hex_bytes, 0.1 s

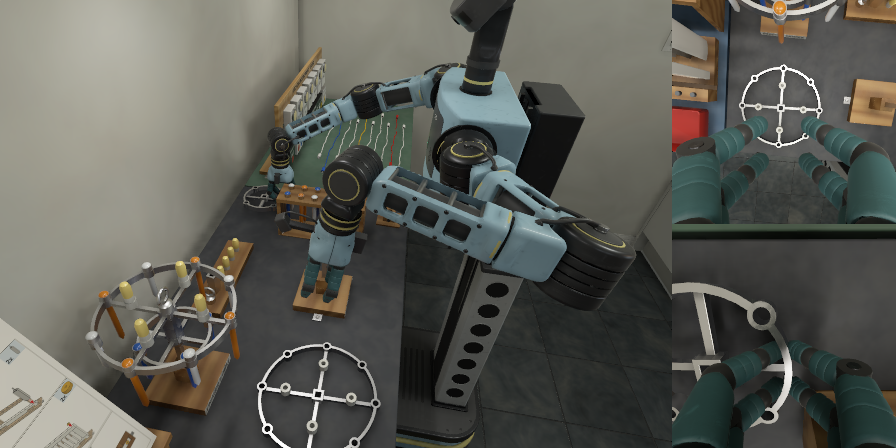R -153 812 1174, 0 100 0, 99 0 -16, 0, tips 18 -6 130, 19 9 131, -19 9 131, -19 -6 130. L -8 503 481, -20 98 2, 8 0 100, 27, tips 19 22 131, 19 -21 131, -19 -22 131, -19 21 131. Base. Camera 854, 3 61 79, 100 -4 0

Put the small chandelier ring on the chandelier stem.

800800800800800800FFF800800800800800800800800800800800800800800800800800800C21800800800800800800800800800800800800800800800
